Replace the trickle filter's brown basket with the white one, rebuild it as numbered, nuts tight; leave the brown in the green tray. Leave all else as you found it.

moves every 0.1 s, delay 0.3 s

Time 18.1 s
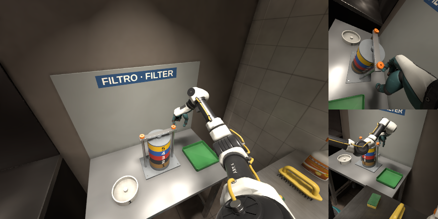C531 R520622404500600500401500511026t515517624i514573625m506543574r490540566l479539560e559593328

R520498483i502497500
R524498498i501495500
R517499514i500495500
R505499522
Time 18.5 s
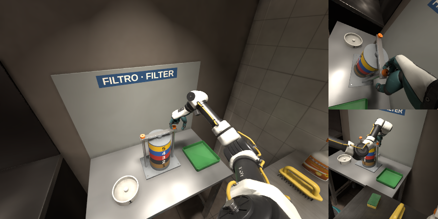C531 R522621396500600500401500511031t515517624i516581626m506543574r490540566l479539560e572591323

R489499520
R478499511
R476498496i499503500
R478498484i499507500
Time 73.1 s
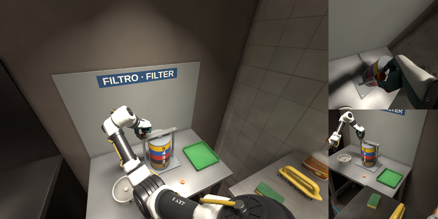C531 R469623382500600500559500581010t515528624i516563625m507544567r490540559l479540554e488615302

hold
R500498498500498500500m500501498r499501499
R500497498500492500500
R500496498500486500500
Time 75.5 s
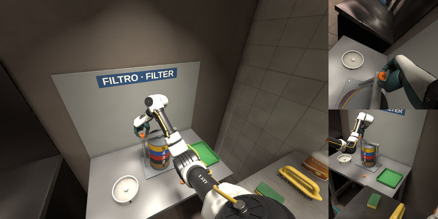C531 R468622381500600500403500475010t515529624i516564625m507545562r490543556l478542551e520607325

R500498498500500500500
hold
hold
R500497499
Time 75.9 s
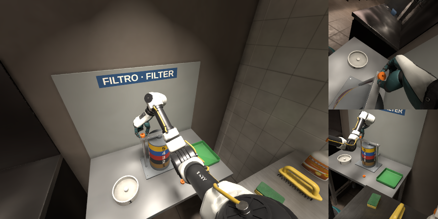C531 R468622381500600500406500466010t515529624i516564625m507545562r490543556l478542551e519605326

R500495499
R500492498
R500489498
R500487498
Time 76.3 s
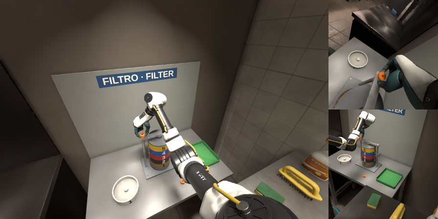C531 R468621381500600500406500466010t515529624i516564625m507545562r490543556l478542551e518605327

R500486495
R502489486500502500500
R504494475500503500500
R506502462500504500500
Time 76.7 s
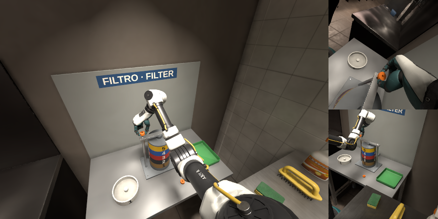C531 R468617381500600500406500466010t515529624i516564625m507545562r490543556l478542551e518604327

R508508453500505500500
R509515449500505500500
R508522450499504500500
R507531456499502500500
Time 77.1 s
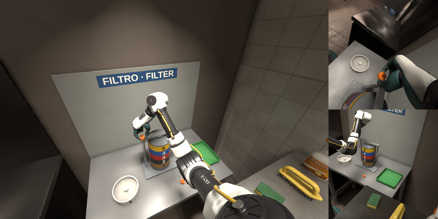C531 R471618367500600500404500472010t515529624i516564625m507545562r490543556l478542551e529613321

R507538461
R506542468t503520494
R505546473500498500500
R505549478500497500500
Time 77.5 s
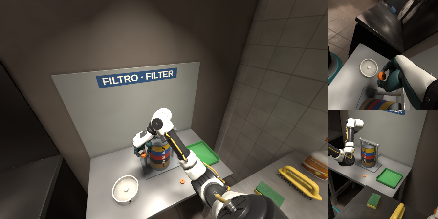C531 R474630348500600500403500475010t515529624i516564625m507545562r490543556l478542551e542624308

R505551481500497500500
R505552484500497500500
R504552487500496500500
R504552489500496500500
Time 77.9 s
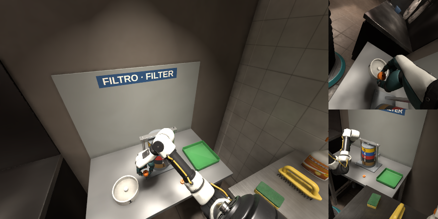C531 R477652339500600500404500472010t516529624i516564625m507545562r490543556l478542551e547633293

R504552490500496499500
R503549491501494499500
R502544492501493500500
R501532495500495500500
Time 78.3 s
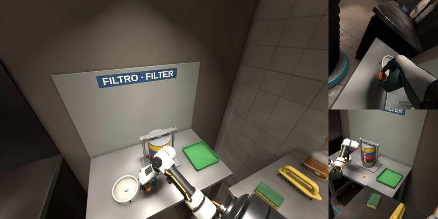C531 R479675334500600499406500467010t516529624i516564625m507545562r490543556l478542551e545637281

R501520497500498500500
R500508499
R500502499
hold
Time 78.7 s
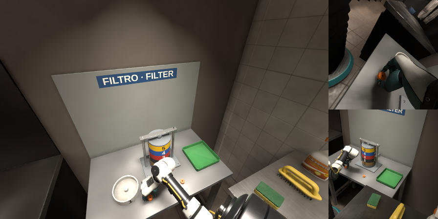C531 R480690332500600500408500460010t516529624i516564625m507545562r490543556l478542551e542638278

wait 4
R498499500
hold
hold
hold
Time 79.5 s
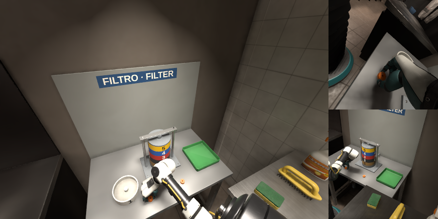C531 R480691332500600500408500460010t516529624i516564625m507545562r490543556l478542551e542638278

R499501500500499500500
R499504500
R500505500
R500505500
hold
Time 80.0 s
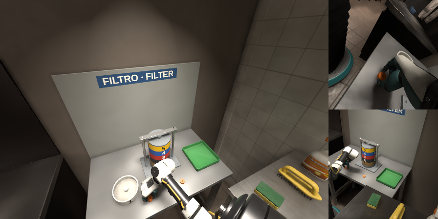C531 R479691332500600500409500459010t516529624i516564625m507545562r490543556l478542551e541638278

R499501499
hold
hold
hold
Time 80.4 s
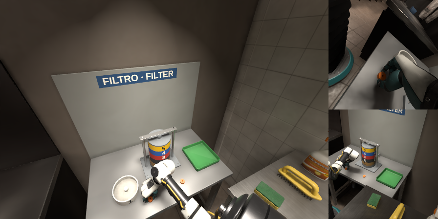C531 R479694332500600500409500459010t516529624i516564625m507545562r490543556l478542551e541638278

hold
hold
R500500499
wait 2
Rt500510497i501490497
Rt500499500i500499500
Rt500498500i500502500
Rt500497500i500505500
R500499499t500494500i500509500m500500502r500499502l500499501
R499497499t500493500i500510500m500499507r500497503l500499504
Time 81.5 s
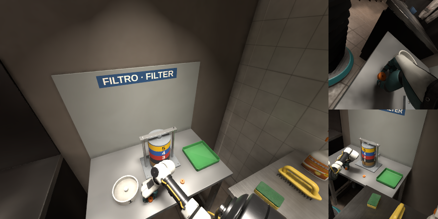C531 R479694332500600500409500459014t516526624i515564625m507545562r490543556l478542551e541638278

R499492500t500496500i500509500m500498508r500498506l500499503
R499486500t499499500i499503500m500499507r500499504l501499505
R499483500t499501500i499499500m500500505l501499504
R499483499i500497500r500500502l501499504
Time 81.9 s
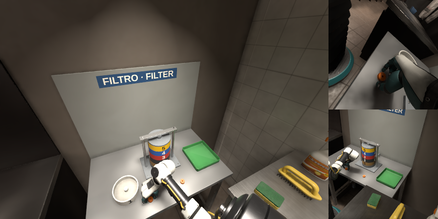C531 R480693332500600500409500459024t516520624i516574625m507543569r490540559l478540554e541638278

R499488499r500500502l500500502
Rr500500502l500500502
Rm500500501r500500502
Rr500500502
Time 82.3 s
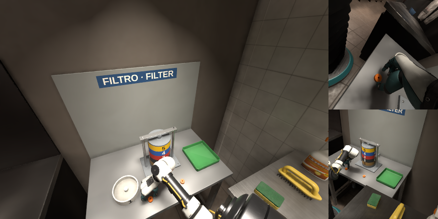C531 R479687332500600500409500459023t515520624i515573625m507543573r490540563l479539559e543638279

Rr500500502
Rt500497501i500505501m499500504
Rt500487502i502516502m498505523
Rt500476501i504525501m498523542
Rt500473498i506522499m501555543
Rt500481497i504515497m502553526
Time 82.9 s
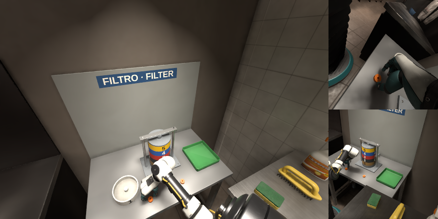C531 R479687332500600500409500459026t515518625i515576626m506543577r490540566l478539560e543638279

Ri504508498m501538507
Rm500516500
hold
R500497500t500505501i501493501m500494500
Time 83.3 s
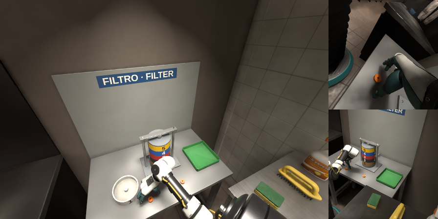C531 R479686332500600500409500459095t515490624i522603625m506596626r490540566l478539560e543638279

R500491501500502500500t500516501i500485501m500489500
R501484502500505500500i500486501m500489500
R502474503500510500500t500512500i500489500m500489500
R502466506500514500500t500512500i500489500m500488500
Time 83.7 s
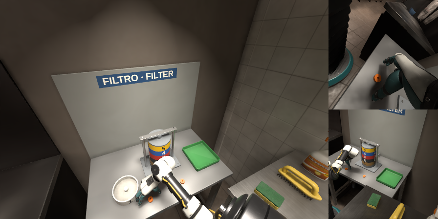C531 R480686332500600500408500460094t515492624i524601625m506601626r490540566l478539560e544638279

R503461508500517500500t500514500i500489500m500488500
R504460508500519500500i500490500m500488500
R503460509500519500500t500502500i500499500m500498500
R503462510500519500500t501508499i500496499m500496499r500500498l501500498
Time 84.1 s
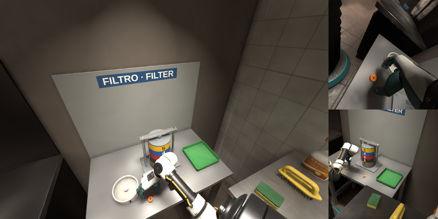C531 R481674334500600500403500475060t515510625i524584626m506586626r490540566l478539560e551636281

R503462510500519500500t500501500i500498500r500499500l501500500
R503461511500520500500t501508499i500494500m500493499r500500499l500500498
R503458512500520500500t500502500i500499500m500499500r500500501l500500501
R504457514500519500500t500498500m500500501
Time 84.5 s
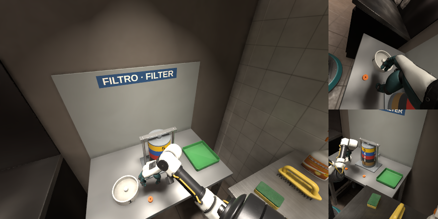C531 R482658339500600500400500503043t515520624i524577625m506578625r490540565l479539559e559632285

R504458517500519499500
R504460520500519499500
R503465524500519500500
R503470528500519500500
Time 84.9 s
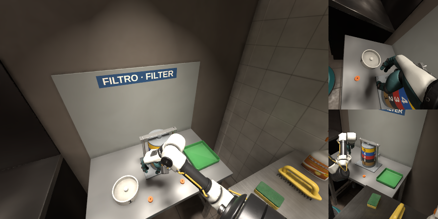C531 R485640345500600500405500532039t515521624i524575625m506576625r490540566l479539560e563626295

R504475532500519500500
R504479536500519500500
R504483540500520500500
R503486542500520500500
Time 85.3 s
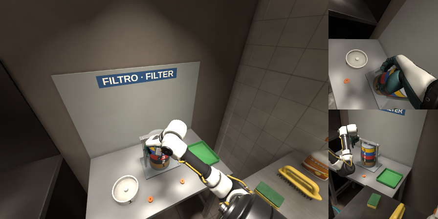C531 R487626356500600500418500557041t515519624i524575625m506576626r490540566l479539560e560622304

R503489544501519499500
R504491544501518499500
R504495539501516499500
R503498534501514500500
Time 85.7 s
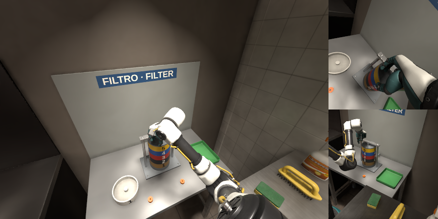C531 R489620373499600499438500578041t515519624i524575625m506576626r490540566l479539560e546621311

R502502522501509500500
R501505511501505499500
hold
R500500500
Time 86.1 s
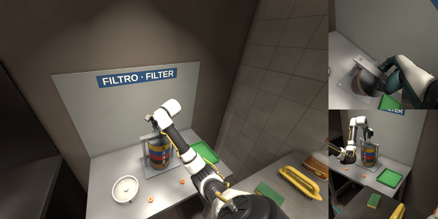C531 R491618389499600500457500590041t515519624i524575625m506576626r490540566l479539560e537619316

R500499499500500500500
hold
hold
R499498498
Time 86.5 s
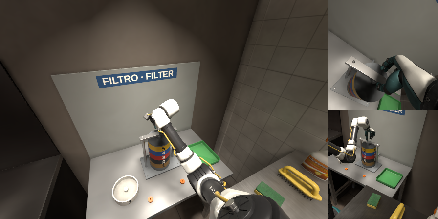C531 R491620392500600500459500591041t515519624i524575625m506576626r490540566l479539560e536619316

hold
R499501499
R500507500
R500512500
R500513499
R500509498t500511500i500489500m500487499
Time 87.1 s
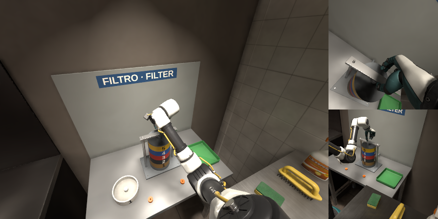C531 R491621392500600500460500591041t515519624i524575625m506576626r490540566l479539560e536619315

R500504499
R500501499t500511500i500488500m500487500
Rt500497500i500495500m501500500
Rt501509498i499497499m500496498r500500499l500500499
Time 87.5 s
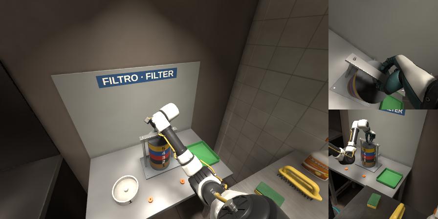C531 R491626392500600500460500591030t515524624i524569625m506569625r490540566l479539560e537621313

Rt502521493i499493497m499492495r500500497l500500497
Rt503530490i498489496m499488495
R499497498r500500497l501500497
R499495499i498487496m500487495r500500497
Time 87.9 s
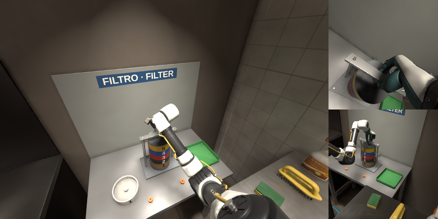C531 R491627392500600500460500591024t515525624i524565625m506565625r490540565l479539559e537621313

R499491499r500500497l501501498
R500486499r500500497l500501498
R500483498
R499481498r500501497l500500498
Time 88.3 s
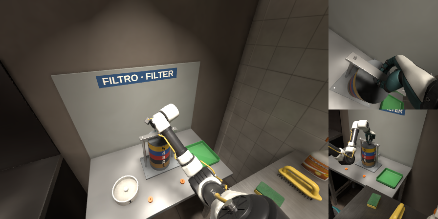C531 R491626392500600500460500591022t515528624i523565625m507565625r490540561l479539556e537621313

R499481498
R500484499l500501498
R500489499
Rr499501499
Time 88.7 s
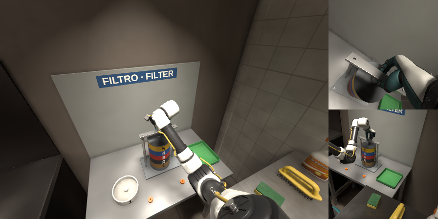C531 R491620392500600500460500591022t515528624i523565625m507565625r490540558l479540553e535618316

hold
hold
Rr500502499l500501499
R499497498
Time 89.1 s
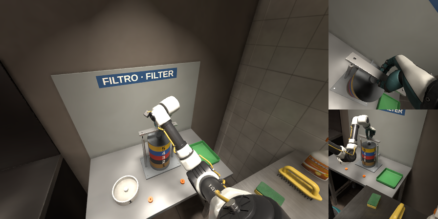C531 R491617392500600500460500591022t515528624i523565625m507565625r490542556l478542551e535617317

R499496497
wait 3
R501494495
R502491490501502500500
R505492478501505500500
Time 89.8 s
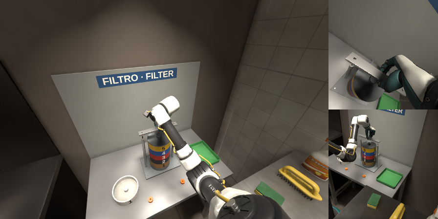C531 R491617392500600500460500591022t515528624i523565625m507565625r490543556l478542551e535617317

R509497466500507500500
R514504457500509500500
R518512454500511500500
R521523459499512500500
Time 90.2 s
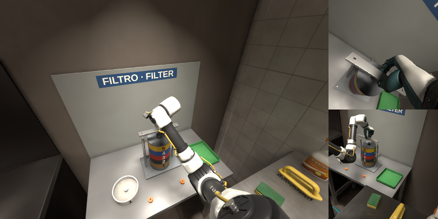C531 R493615383500600500465500594022t515528624i523565625m507565625r490543556l478542551e539620314

R523532470499512500500
R524540481499510500500
R525545489500509500500
R525547495500508500500
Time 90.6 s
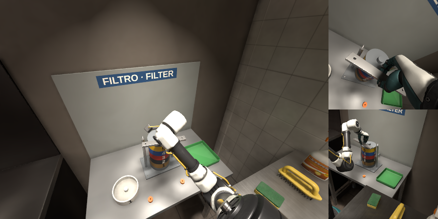C531 R502625368500600500482500598022t516528624i523565625m507565625r490543556l478542551e554626301

R526548498500507500500
R527547500500507500500
R529545500500506499500
R531543499500505499500
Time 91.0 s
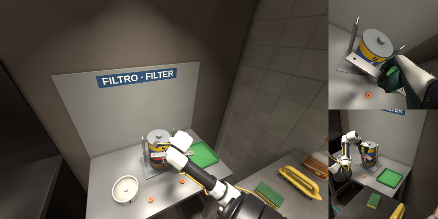C531 R513645365500600500494500600022t516528624i523565625m507565625r490543556l478542551e572623289

R532544499500505500500
R531546499500505500500
R529546500500505500500
R525544500500505500500
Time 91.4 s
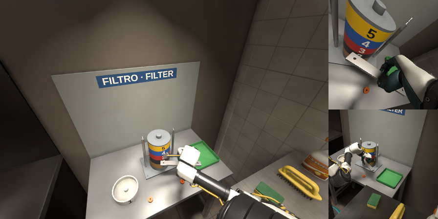C531 R527665365500600500502500600022t516528624i523565625m507565625r490543556l478542551e583617282

R520540501501505500500
R513531500
R506519500500502499500
R501508500
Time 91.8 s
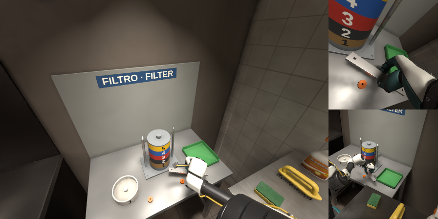C531 R538685365500600500509500600022t516528624i523565625m507565625r490543556l478542551e582621276

R499501500500500500500
hold
hold
hold
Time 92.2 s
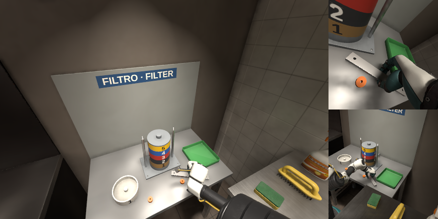C531 R540691365500600500511500599022t516528624i523565625m507565625r490543556l478542551e580623274

hold
hold
R498498501
R498498502
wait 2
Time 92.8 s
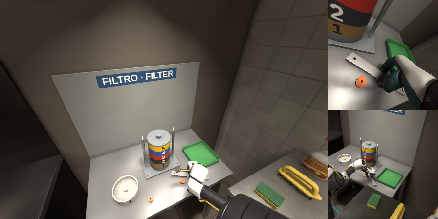C531 R540691365500600500511500599022t516528624i523565625m507565625r490543556l478542551e580623274

hold
R499500499
R499502498
R499504499
R500504499
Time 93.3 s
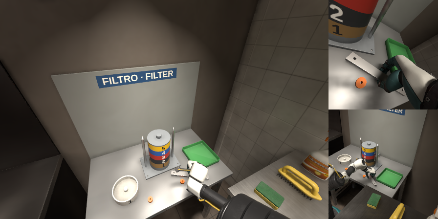C531 R540691365500600500511500599022t516528624i523565625m507565625r490543556l478542551e579623274

R499503500
R499501500
hold
hold
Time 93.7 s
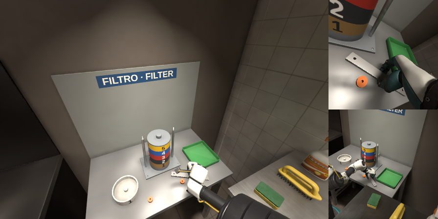C531 R540693365500600500511500599022t516528624i523565625m507565625r490543556l478542551e578624273

hold
Rt501514496i500493498m499493497
Rt501500500i500499500m500499500
Rt500498500i500502500m500502500
Rt500497500i499504500m500504500
Rt500494500i500509500m500509500r500499502l500499501
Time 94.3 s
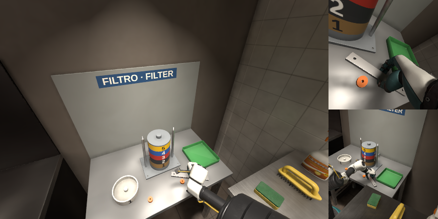C531 R540693365500600500511500599023t515527624i524565625m507565625r490543556l478542551e578625273

R499499499t499494500i500507500m500507500r500500504l501498505
Rt499496500i500504500r500499505l500499503
Rt500499500r500497505l501498505
Rr500497504l500500503
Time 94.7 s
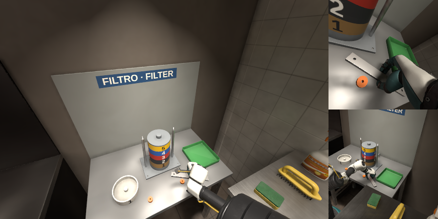C531 R540693365500600500511500599035t516521624i524572625m507572625r490543557l478542552e578625274

R499500500r500498503
Rr500500502l500500502
Rr500500502
hold
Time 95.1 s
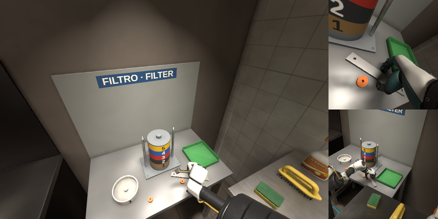C531 R540693365500600500511500599040t515519624i523574625m507574625r490540563l478540557e578625273

Rr500501501
R499495499t500497500i500503500m500503500l501499501
R499489499
R496481499t500498500
R491473499500498500500
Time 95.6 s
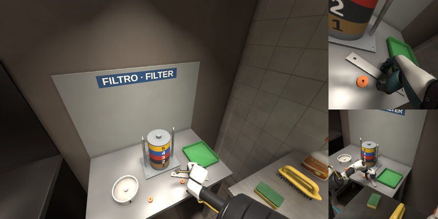C531 R540693365500600500511500599041t515519624i523575625m507575625r490540566l478539559e578624273

R484466498500496500500
R476461497500495499500
R470458496500494500500
R467456496500492500500
